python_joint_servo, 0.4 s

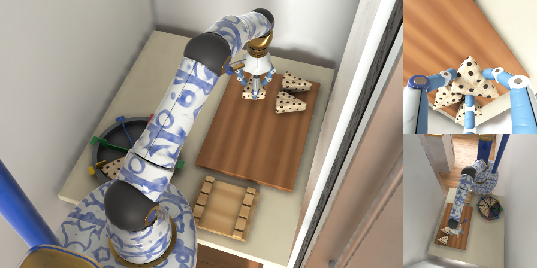R joints 15 55 5 68 -6 58 -24, 636 -121 87, 0 0 -100, 96 27 0, 50, tips 0 -33 147, 29 17 146, -28 16 146. Torso joints 574. Base. Camera -296 -298 1167, 54 21 -82, 32 -95 -3
arm.servo_j([0.257, 0.955, 0.096, 1.178, -0.098, 1.015, -0.421])
arm.gripper.move(0.050)
arm.move_thumb(0.000, -0.033, 0.147)
arm.move_index(0.029, 0.017, 0.146)
arm.move_middle(-0.028, 0.016, 0.146)
torso.move(0.574)
base.move(0.000, 0.000, 0.000)

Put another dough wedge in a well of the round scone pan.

arm.servo_j([0.096, 0.690, 0.024, 1.630, -0.023, 0.833, 0.004])
arm.gripper.move(0.035)
arm.move_thumb(0.000, -0.028, 0.145)
arm.move_index(0.023, 0.012, 0.144)
arm.move_middle(-0.022, 0.013, 0.144)
